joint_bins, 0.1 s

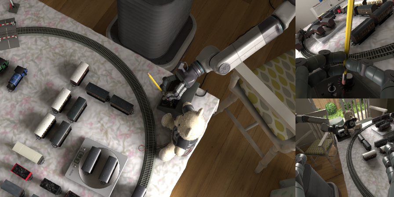R joints 52 43 16 120 121 -95 82, 529 -252 358, 12 94 -32, 95 -20 -23, 126, tips 0 -75 146, 12 74 147, -12 74 147. L joints 73 98 -75 122 -134 0 -82, 598 336 83, 85 -42 -32, -52 -72 -46, 0, tips 0 9 129, 12 -6 131, -12 -7 131. Torso joints 122. Camera 1125 483 1336, -35 -14 -92, -50 86 6

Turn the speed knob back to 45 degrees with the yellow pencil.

128 128 128 128 128 128 128 255 128 128 128 128 128 128 128 128 128 128 128 128 128 128 128 128 0 128 128 128 128 128 128 128 128 128 128
